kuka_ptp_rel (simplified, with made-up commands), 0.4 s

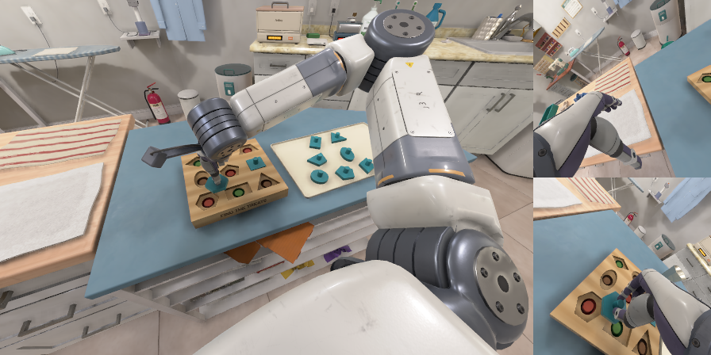R joints 119 38 -108 129 -110 78 -83, 466 -100 1047, 0 -1 -100, 100 -5 0, 5, tips 15 32 125, 16 59 126, 7 45 64, -10 41 58, -22 41 53. L joints 131 51 -95 104 -88 88 -127, 524 219 1253, 0 0 -100, -100 0 0, 96, tips 15 12 123, 21 -106 124, 4 -106 125, -13 -107 122, -28 -104 102. Torso joints 681. Base. Camera 118 -43 1392, 58 -37 -73, -53 -84 0

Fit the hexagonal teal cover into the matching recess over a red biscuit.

R: PTP_REL {A1 -2.69, A2 -5.53, A3 -0.66, A4 -0.15, A5 -3.43, A6 0.00, A7 5.38}
R: GRIP(0.0)
L: PTP_REL {A1 0.07, A2 -0.13, A3 0.03, A4 -0.09, A5 0.05, A6 0.08, A7 0.02}
